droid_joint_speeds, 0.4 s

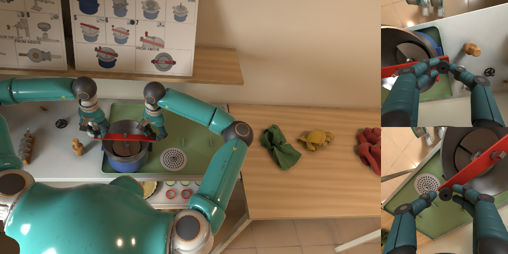R joints 101 42 -69 101 -82 94 -166, 421 -36 174, -1 0 -100, 40 92 0, 30, tips 0 -24 146, 12 23 147, -12 23 146. L joints 89 67 -60 122 -79 96 165, 374 174 176, -1 0 -100, 1 100 0, 15, tips 0 16 145, 12 -17 146, -12 -16 147. Torso joints 475. Base. Camera -162 -180 1033, 61 1 -79, 18 -98 13

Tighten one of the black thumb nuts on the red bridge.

[0.00, 0.00, 0.00, 0.00, 0.00, 0.00, 0.04, 0.84, 0.000, 0.012, 0.000, 0.000, -0.013, -0.001, 0.000, -0.010, 0.002, -0.02, 0.00, -0.01, 0.00, -0.02, -0.01, -0.04, 1.00, 0.000, 0.000, 0.000, 0.000, 0.000, 0.000, 0.000, 0.000, 0.000, 0.000, 0.000, 0.000, 0.000]
